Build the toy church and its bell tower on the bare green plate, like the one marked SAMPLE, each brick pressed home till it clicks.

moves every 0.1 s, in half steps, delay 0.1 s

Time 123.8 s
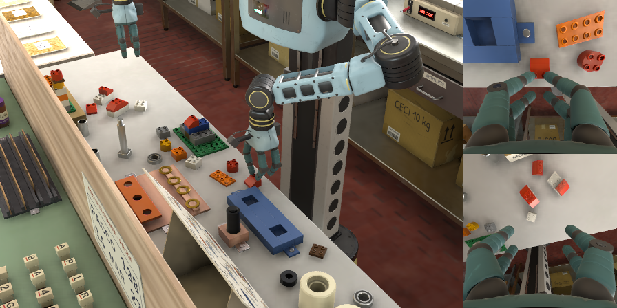C534 R423674645500600500474500596077t518453631i519546631m481546631r481454631e434633719 L515714546500600500452500588013t519514631i519485631m481486631r481514631e587635533

L489502524t500501500i500501500
L492500519
L496498512i500502500
L499494504t500501500
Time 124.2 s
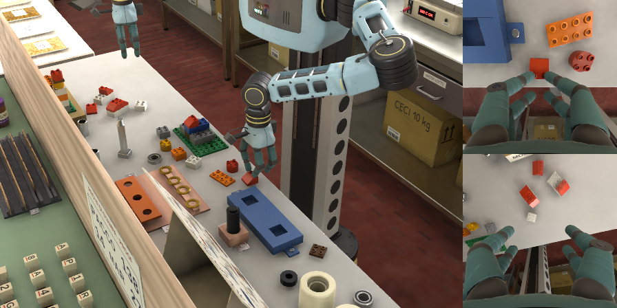C534 R423674645500600500474500596077t518453631i519546631m481546631r481454631e434633719 L513714549500600500452500588013t519514631i519485631m481486631r481514631e585635533

L500490503
L502486501
Lt500499500
Li500499500
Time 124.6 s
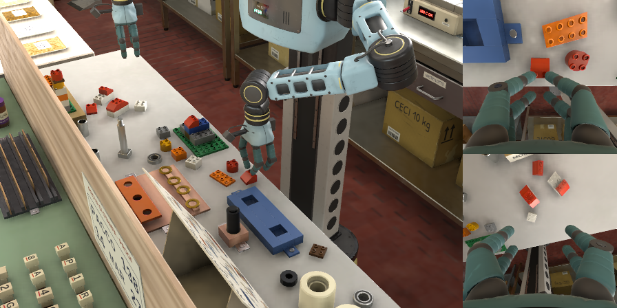C534 R423674645500600500474500596077t518453631i519546631m481546631r481454631e434633719 L513712549500600500452500588012t519515631i519486631m481486631r481514631e585634533

hold
hold
R502500501497494500500
R500500503497488500500 L502498501500498500500t500506500i500494500m500494500r500506500
R501498506500478500500 L500492503500492500500t500516500i500484500m500484500r500516500
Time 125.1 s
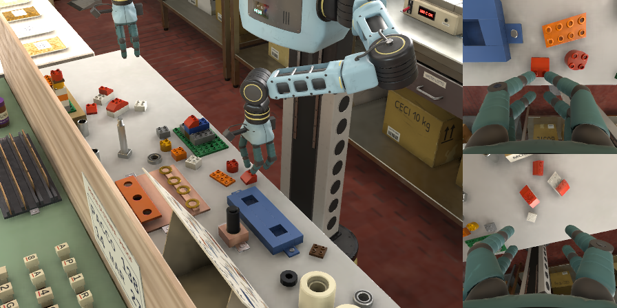C534 R423674645500600500472500596077t518453631i519546631m481546631r481454631e435633720 L513712549500600500452500588013t519514631i519485631m481486631r481514631e585634533

R499498507500472500500 L500488503501482498500
R501498506500470500500 L498490506502466497500
R501500506500468500500 L495494506504450495500
R501500506500468500500 L495496506505440494500e484496498
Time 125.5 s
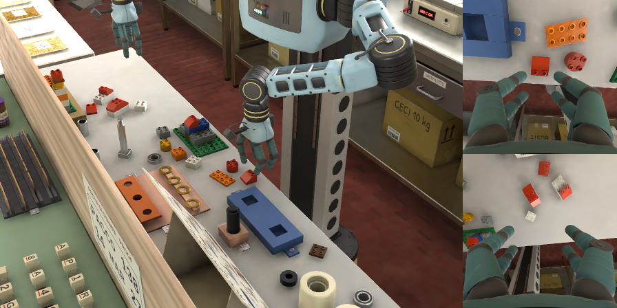C534 R422674646500600499456501590077t518453631i519546631m481546631r481454631e435633720 L513710550501600501439500580043t519530631i519471631m481471631r481529631e583634533

R498500506500468500500 L495496506508434493500
R498498506500468500500 L492496507508432493500
R499498504500468500500 L492496507508432496500
R499498504500468500500 L492496504508432496500
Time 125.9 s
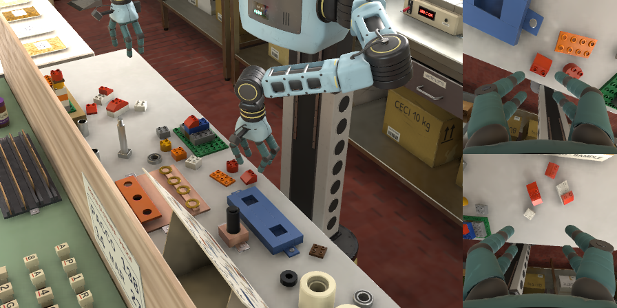C534 R422674647501600500440501580077t518453631i519546631m481546631r481454631e435633721 L511710551504600506415500553044t519530631i519470631m481470631r481530631e582634533

R499498504500468500500 L493496502510432497500
R499498504499468502500 L492496501508430499500
R499500504499468502500 L493498499508430499500
R498500506500468500500 L493496499508432499500
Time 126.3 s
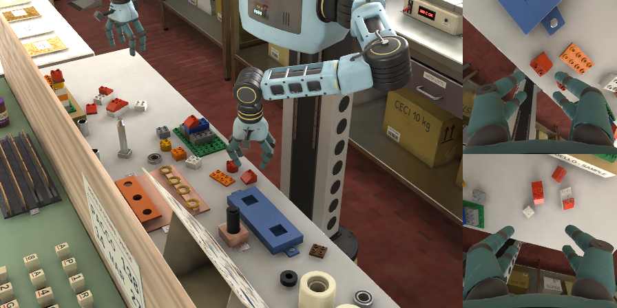C534 R421674647501600499423501564077t518453631i519546631m481546631r481454631e436633722 L509709552501599513400500506044t519530631i519470631m481470631r481530631e582635533

R496498505500468500500 L491496498509432502500
R498498503500470500500 L492496497509432502500
R498498503500470500500 L494498495509432505500e519494502
R498500503500468500500 L495496496509432505500e520498503
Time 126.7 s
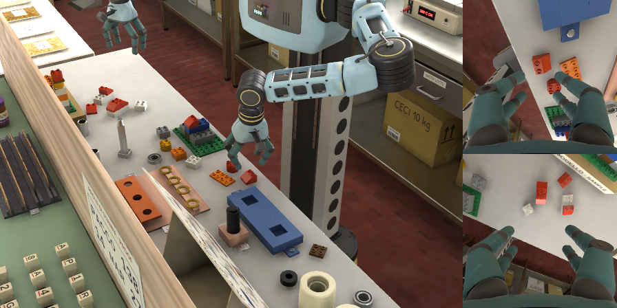C534 R420674648501600500412501547077t518453631i519546631m481546631r481454631e436633722 L507709551493598518407500463044t519530631i519470631m481470631r481530631e586636533

R498500503500468500500 L496496495506432505500
R498500503500468500500 L496498495506432505500
R498498503500468500500 L496496492507432508500
R496498502499468502500 L498496493507432508500
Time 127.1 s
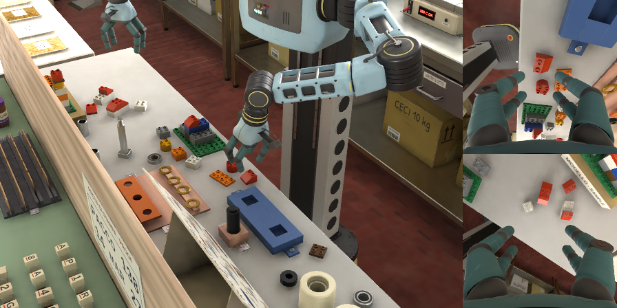C534 R419674648501600500405501531077t518453631i519546631m481546631r481454631e436632722 L506708550484597517428500431044t519530631i519470631m481470631r481530631e589636534

R496498502499468502500 L499498494504430508500
R498498503502468501500 L499498494504432508500
R499498502502468501500 L501496493503432510500
R497500500500468500500 L501496493503432510500e519498505
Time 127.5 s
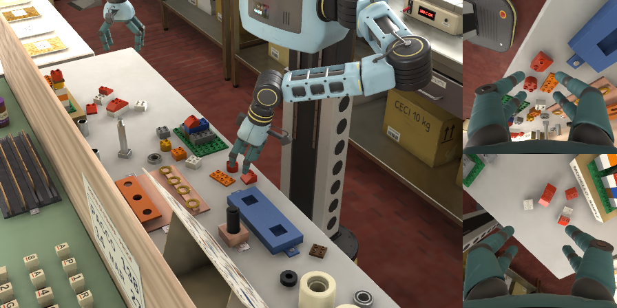C534 R418674649501600500400501508077t518453631i519546631m481546631r481454631e436633722 L505708549471595509469500405044t519530631i519470631m481470631r481530631e595637535

R497500500500468500500 L502496494501430508500
R496500502500468500500 L502496494500430510500
R496498502500468500500 L505498494500432510500
R497498500500470500500 L505498494498438509500
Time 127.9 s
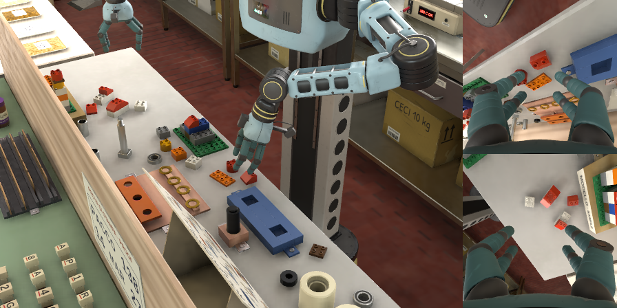C534 R418674649501600500401501490077t518453631i519546631m481546631r481454631e436633721 L505707547465594497507500400044t519530631i519470631m481470631r481530631e597637536

R498498499500470500500 L505498496499444507500
R498500499500474500500 L504496498498456506500
R498500499500480500500 L503496500499468504500
L503496500499482502500
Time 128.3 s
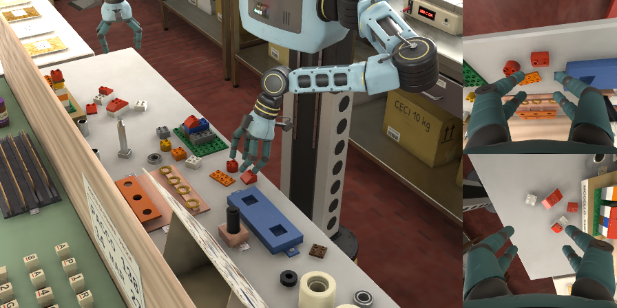C534 R417674648501600501404501471077t518453631i519546631m481546631r481454631e435633721 L505707546464592483542500409044t519530631i519470631m481470631r481530631e597638536

R502498501499496502500
hold
hold
hold
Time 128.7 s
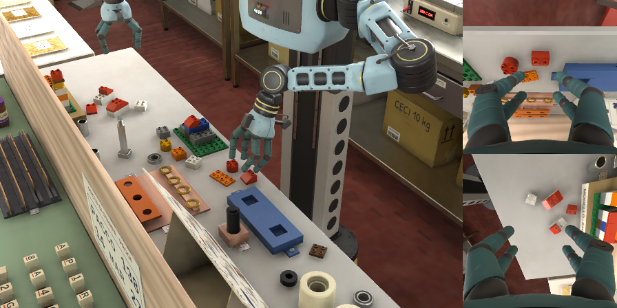C534 R416674648500600500406500467077t518453631i519546631m481546631r481454631e435633721 L506706545465591480549500413044t519530631i519470631m481470631r481530631e597639536

L500514500500502500500e497498498
L501528498500504500500e494500498
L501536498
L502536501
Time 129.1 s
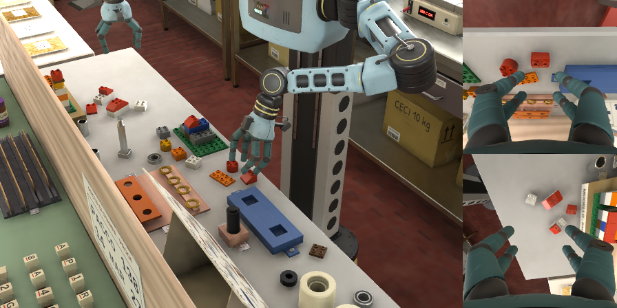C534 R416674648500600500406500467077t518453631i519546631m481546631r481454631e435633721 L505709545465591481548500412044t519530631i519470631m481470631r481530631e596638536

L503528502
L503522502t500494500i500506500m500506500r500494500
L503514502t500488500i500512500m500512500r500488500
Lt500488500i500512500m500512500r500488500
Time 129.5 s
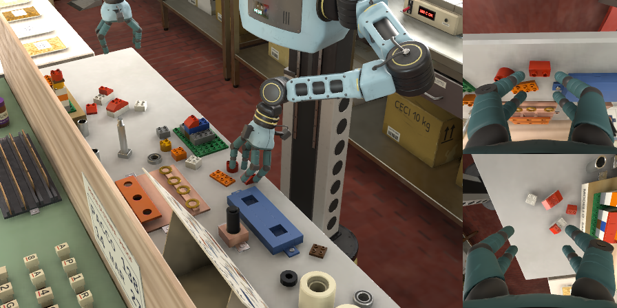C534 R416674648500600500406500467077t518453631i519546631m481546631r481454631e435633721 L505715545465592481547500412038t519527631i519472631m481472631r481528631e595641536

Lt500489500i500512500m500512500r500488500
Lt500494497i500511496m500509497r500491497
Lt500483492i500527487m500522489r500478489
Lt500474486i500540476m500532479r500468479
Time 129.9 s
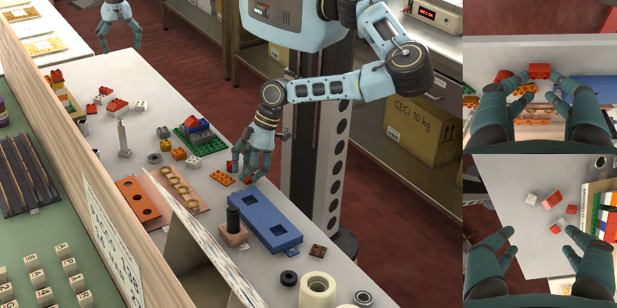C534 R416674648500600500406500467077t518453631i519546631m481546631r481454631e435633721 L506715545465592481547500412027t519521632i519477632m481485630r481515630e595641536

L500496500t500473486i500540475
L503492500t500471486i500543474m500524484r500476484
L502476501i500543473
L502460501500506500500
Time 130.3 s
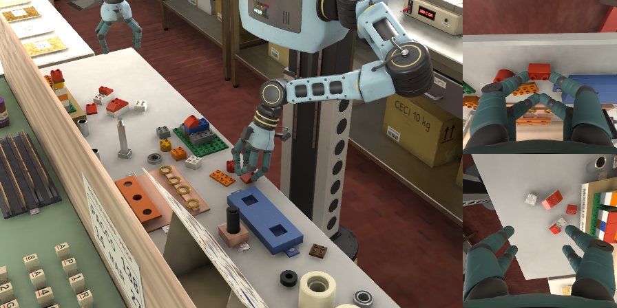C534 R416674648500600500406500467077t518453631i519546631m481546631r481454631e435633721 L505715545465592481547500412024t519519630i519478631m481495625r481505625e595640536

L500454503499518502500
L498458506500532503500
L495458514502548501500
L494456521500560500500
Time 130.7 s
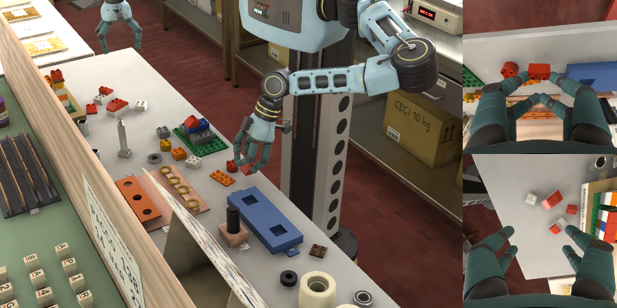C534 R416674648500600500406500467077t518453631i519546631m481546631r481454631e435633721 L505707546462591486535500406024t519519630i519478631m481495625r481505625e599637536

L488456529500564500500
L485462536500566500500
L481468544500566500500
L480476548500568500500e470486489
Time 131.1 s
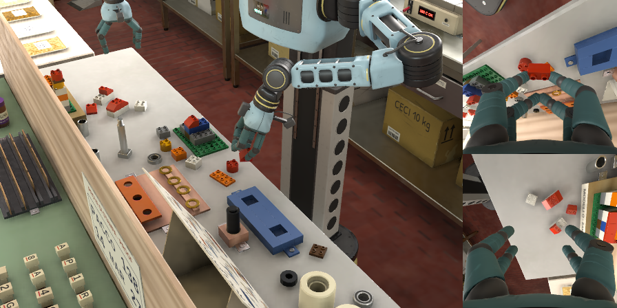C534 R416674648500600500406500467077t518453631i519546631m481546631r481454631e435633721 L502699552460591502495500400024t519519630i519478631m481495625r481505625e598635536

L479482550502568501500e463490489
L479486550502568501500
L479490552502566501500
L481492554500566500500
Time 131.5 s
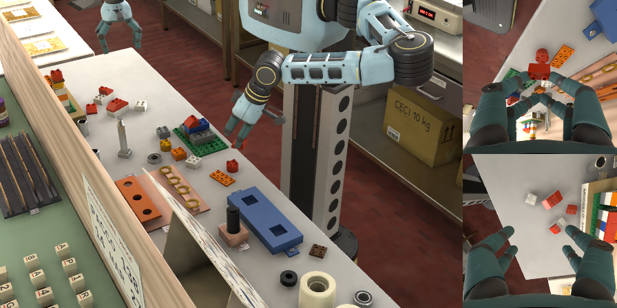C534 R416674648500600500406500467077t518453631i519546631m481546631r481454631e435633721 L498696561464591519454500411024t519519630i519478631m481495625r481505625e591634534

L481496554500566500500
L482496552500568500500
L482498549502566501500
L482498549502566501500
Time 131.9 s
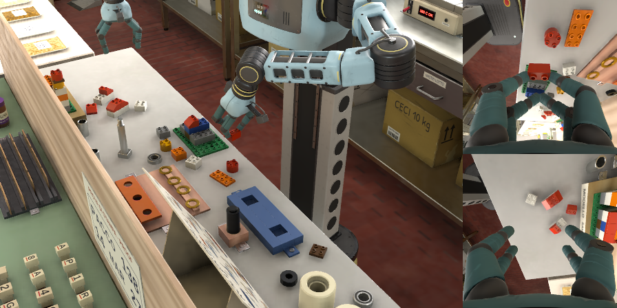C534 R416674648500600500406500467077t518453631i519546631m481546631r481454631e435633721 L495695571475592532421501438024t519519630i519478631m481495625r481505625e580635533

L482500549500566503500
L482500549499566502500
L483500548499566502500
L485498549500566500500e421498514
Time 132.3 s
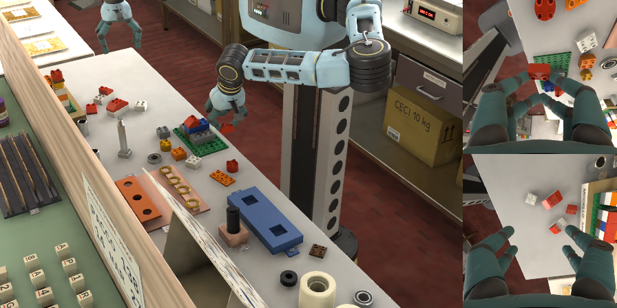C534 R416674648500600500406500467077t518453631i519546631m481546631r481454631e435633721 L492696579488591539404500471024t519519630i519479631m481495625r481505625e570636533

L484498546502566501500e422500518
L484500546500566500500
L484500546500566500500
L483500545499566502500
